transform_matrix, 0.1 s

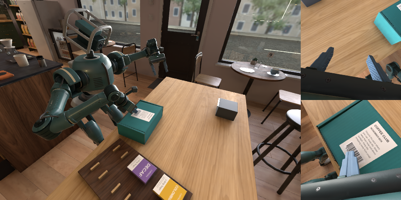R 457 -108 94, 16 56 -81, 96 -27 0, 0. L 431 244 198, 53 -25 -81, -61 -78 -16, 80. Base. Camera 830 -595 593, -41 72 -57, 86 51 3
right matrix: 0.216 0.963 0.161 0.457 0.781 -0.269 0.564 -0.108 0.586 0.004 -0.810 0.094; gripper: 0.000
left matrix: 0.591 -0.606 0.532 0.431 -0.574 -0.780 -0.251 0.244 0.566 -0.157 -0.809 0.198; gripper: 0.080
base: 0.000 0.000 0.000

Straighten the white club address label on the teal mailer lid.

right matrix: 0.219 0.964 0.153 0.457 0.783 -0.267 0.561 -0.109 0.582 -0.003 -0.813 0.090
left matrix: 0.597 -0.605 0.527 0.432 -0.571 -0.782 -0.251 0.250 0.564 -0.151 -0.812 0.198
